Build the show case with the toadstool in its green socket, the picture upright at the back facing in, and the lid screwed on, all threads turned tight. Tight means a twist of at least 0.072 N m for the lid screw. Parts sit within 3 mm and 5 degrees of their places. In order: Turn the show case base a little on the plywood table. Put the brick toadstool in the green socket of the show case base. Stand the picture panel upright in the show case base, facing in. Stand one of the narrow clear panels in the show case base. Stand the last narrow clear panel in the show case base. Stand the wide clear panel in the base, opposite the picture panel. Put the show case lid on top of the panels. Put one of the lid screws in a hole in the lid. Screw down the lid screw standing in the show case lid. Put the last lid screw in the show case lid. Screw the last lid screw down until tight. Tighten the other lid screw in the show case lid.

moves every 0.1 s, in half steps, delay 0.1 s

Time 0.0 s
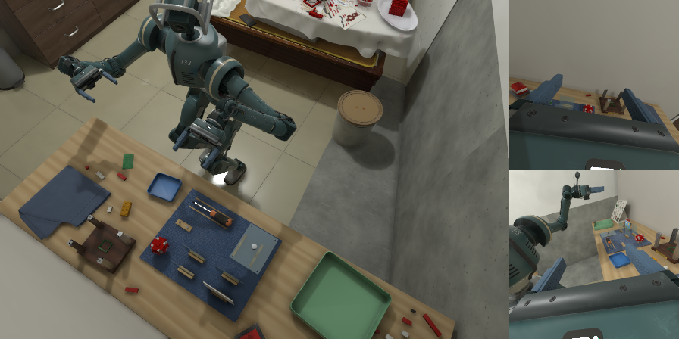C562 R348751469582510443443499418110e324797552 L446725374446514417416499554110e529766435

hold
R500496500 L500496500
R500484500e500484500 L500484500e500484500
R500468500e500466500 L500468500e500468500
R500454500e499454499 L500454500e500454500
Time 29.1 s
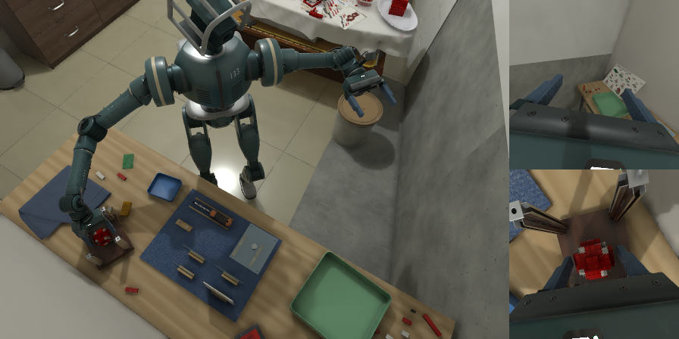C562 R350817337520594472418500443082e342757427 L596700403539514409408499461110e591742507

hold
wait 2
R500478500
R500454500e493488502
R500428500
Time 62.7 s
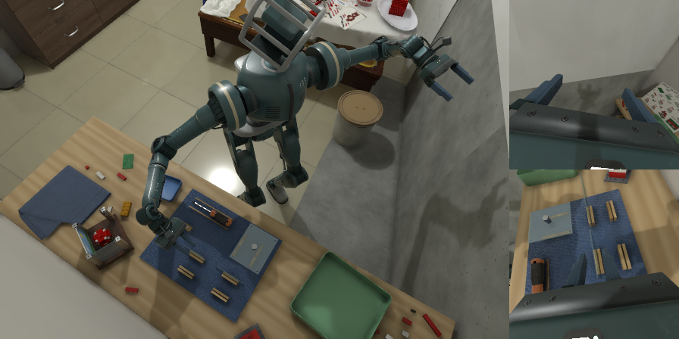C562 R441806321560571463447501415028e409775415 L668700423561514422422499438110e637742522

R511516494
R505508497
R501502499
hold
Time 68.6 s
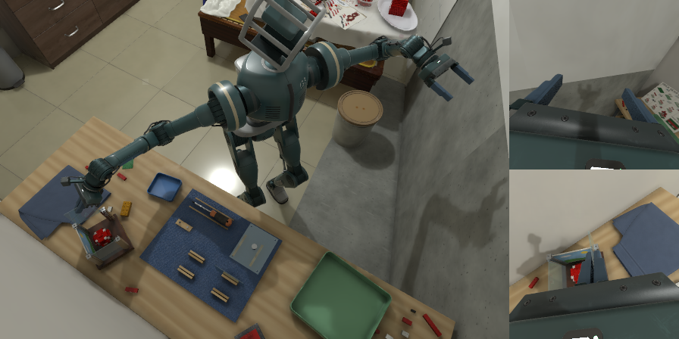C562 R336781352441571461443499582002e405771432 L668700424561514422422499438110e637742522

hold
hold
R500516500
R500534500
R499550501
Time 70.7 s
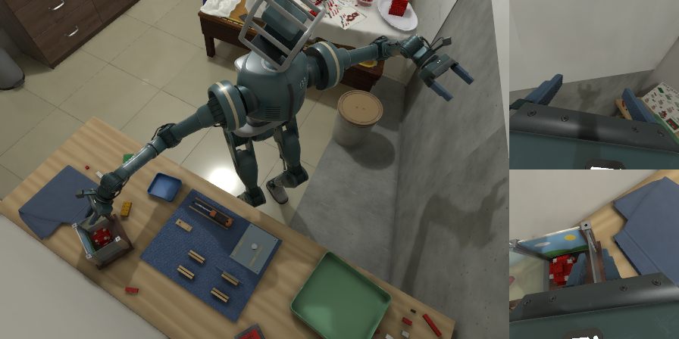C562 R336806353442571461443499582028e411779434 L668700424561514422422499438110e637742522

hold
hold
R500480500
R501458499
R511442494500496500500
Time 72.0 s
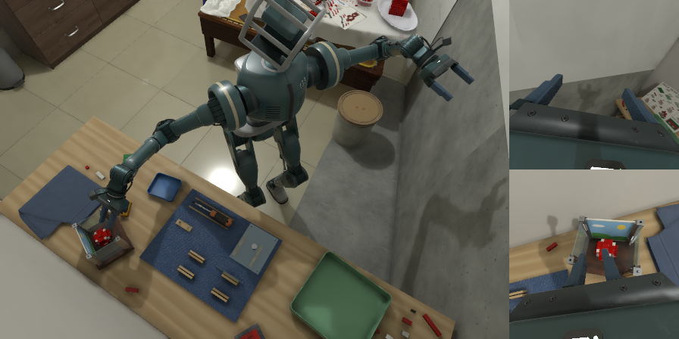C562 R366791340464571439413499550028e410777439 L668700424561514422422499438110e637742522

R611504457501452499500
R612504458501450499500
R612506458500450500500
R611506459499452499500
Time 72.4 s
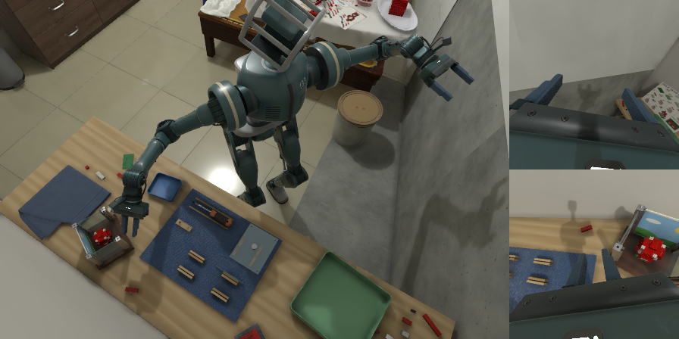C562 R389792331488571431401499516028e410777438 L668700424561514422422499438110e637742522

R611506459499452499500
R612506461500450500500
R612506461500450500500
R613508464501452499500
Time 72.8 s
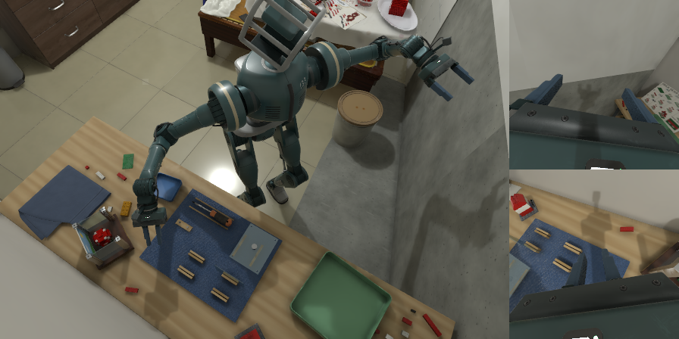C562 R413793322514571431402499480028e408775432 L668700424561514422422499438110e637742522

R611508465501452499500
R610506464501452499500
R608506465500452500500
R608506465499452499500
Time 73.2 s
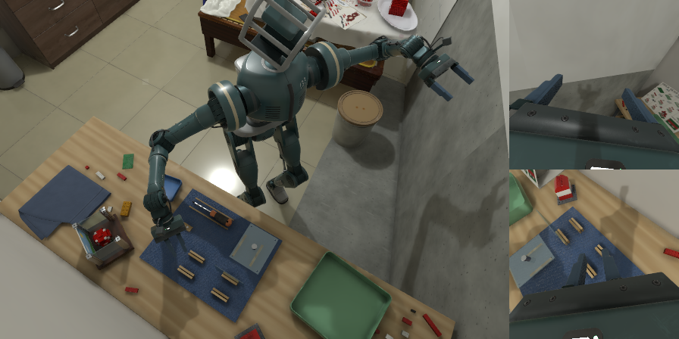C562 R437795314537571441415500447028e406771419 L668700424561514422422499438110e637742522

R610506467499452499500
R603506468501454499500e512480420
R596506470500456500500e519482421
R574504477500466500500
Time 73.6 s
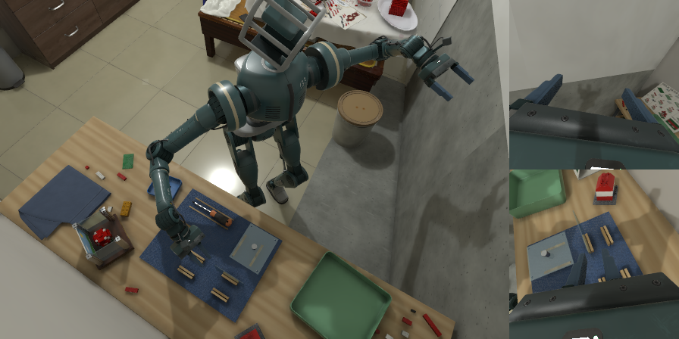C562 R459796307555571457438500422028e408767402 L668700424561514422422499438110e637742522

R551502484500476500500
R525502493
hold
R500500500
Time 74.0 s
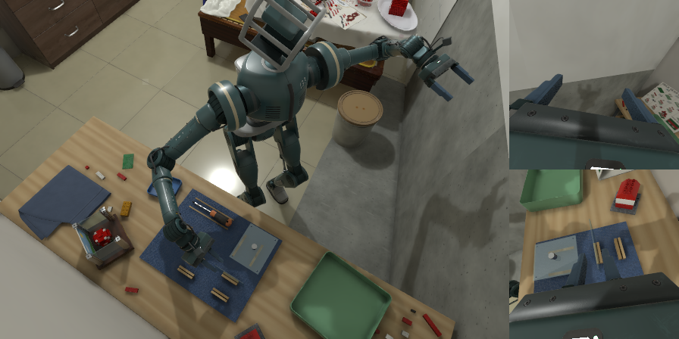C562 R466797305560571463447500415028e411766396 L668700424561514422422499438110e637742522

hold
R501502499
R511512494500498500500
R520524486
R529534480
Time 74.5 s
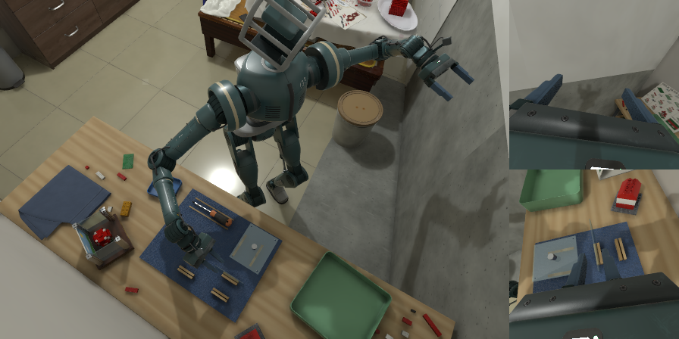C562 R469799304560571463448500415028e412766395 L668700424561514422422499438110e637742522

R534538477
R531534480499500499500
R525528484
R518522489
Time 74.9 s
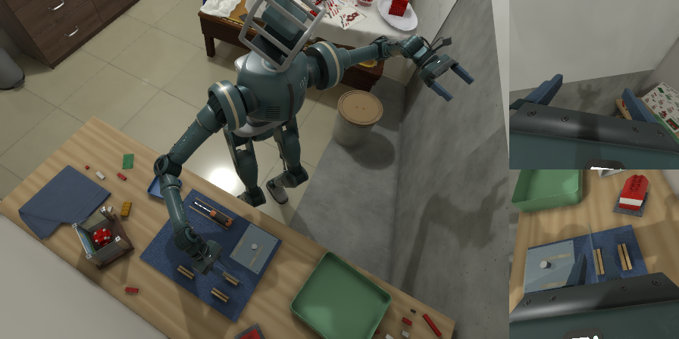C562 R475806299561571463448500415028e417770391 L668700424561514422422499438110e637742522

R512514492
R507508495
hold
hold
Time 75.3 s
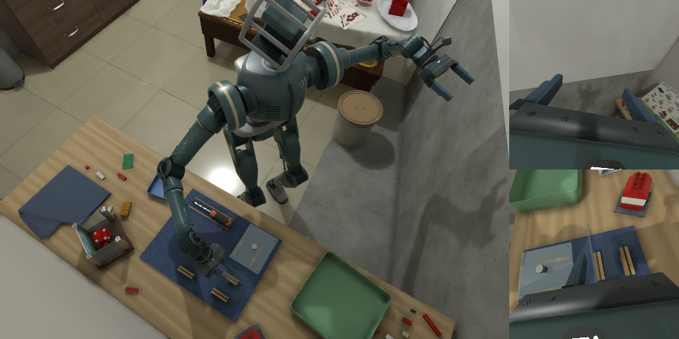C562 R477808298561571463448500415028e419771389 L668700424561514422422499438110e637742522

hold
hold
hold
R497500500
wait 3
R500500500500500500472
hold
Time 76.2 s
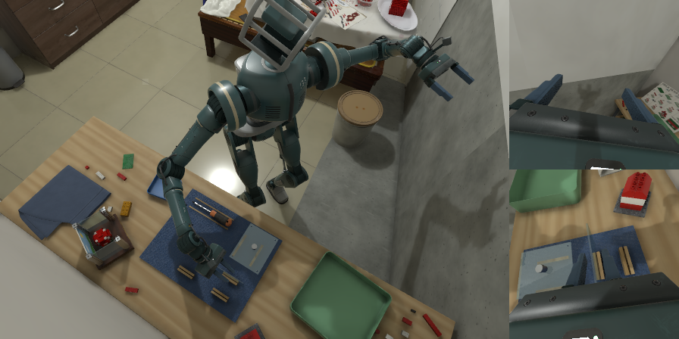C562 R477808298561571463448500415028e419771390 L668700424561514422422499438110e637742522

hold
hold
hold
hold
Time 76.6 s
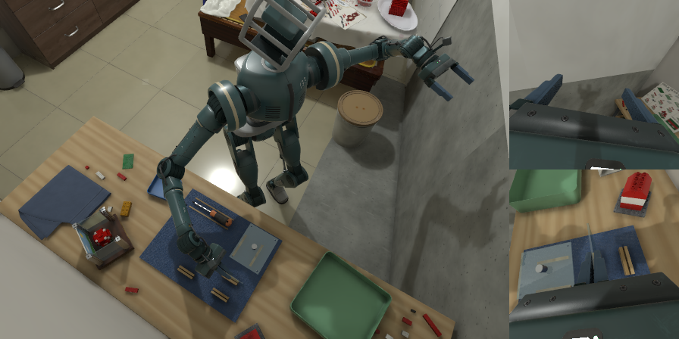C562 R477808298561571463448500415003e419771390 L668700424561514422422499438110e637742522

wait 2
R500490500
R500478500
R500462500
R499450501
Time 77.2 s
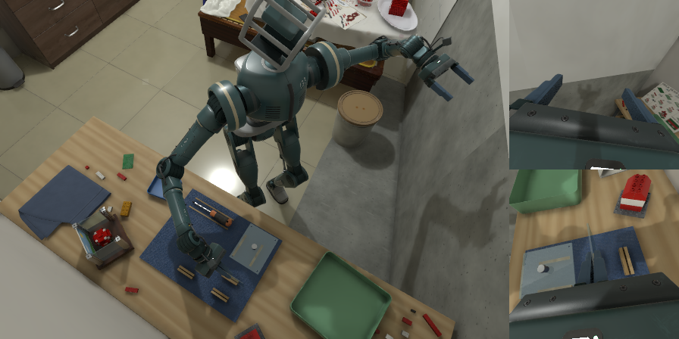C562 R477805298561571463448501415002e418769389 L668700424561514422422499438110e637742522

R492432506500502500500e482476500
R482424514
R466430526500504500500
R451442537500508500500
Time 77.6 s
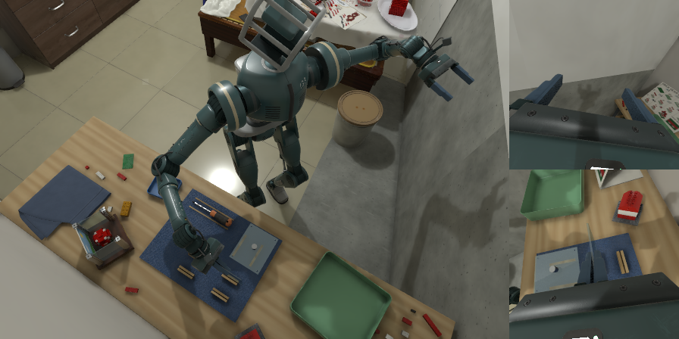C562 R474791300560571462446500416002e412763391 L668700423561514422422499438110e637742522

R436446548500510500500e464492553
R427448553501510501500e475510558
R421452553501510501500
R425454551501510501500
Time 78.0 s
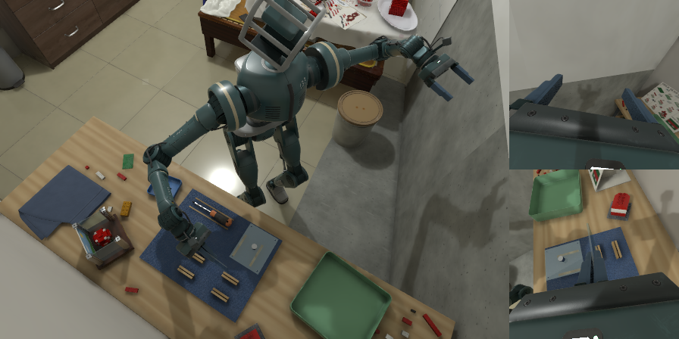C562 R460779310557571458440500420002e406764403 L668700424561514422421499438110e637742522

R439464542501508501500
R458476529501506501500
R480490514
R492496503
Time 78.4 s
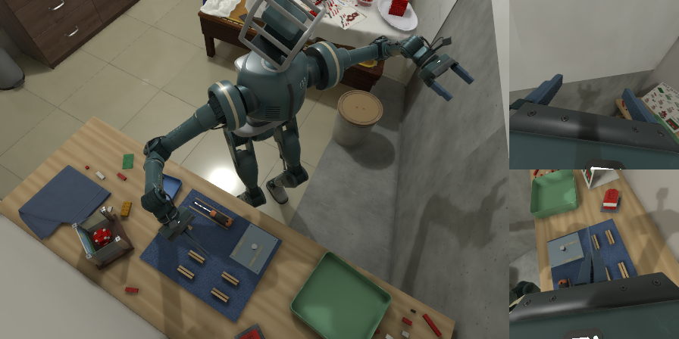C562 R448772318554571455436500423002e405766408 L668700424561514422422499438110e637742522

hold
hold
hold
B498497497
B493491491
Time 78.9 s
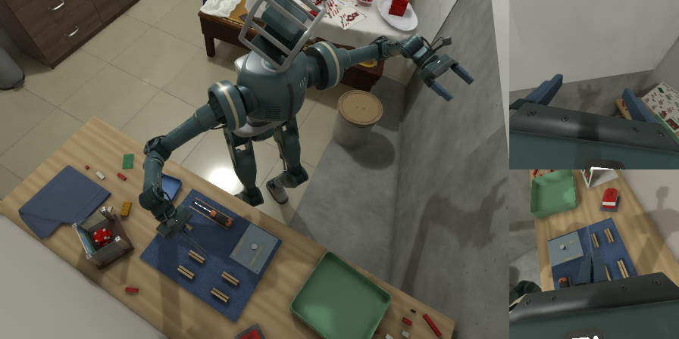C562 R448772318554572455436500423002e405766409 L668700423561514422421499438110e637742522

B488485485
R496502502500500497500 B483479479
B479474474
B475470470
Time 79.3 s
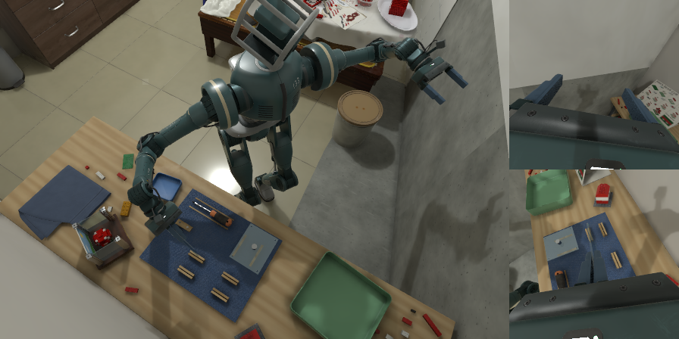C562 R432772323552571453432501427002e391766417 L657700417557514419418499442110e629742517

B473467468
B471465466
B471465466
B472466466
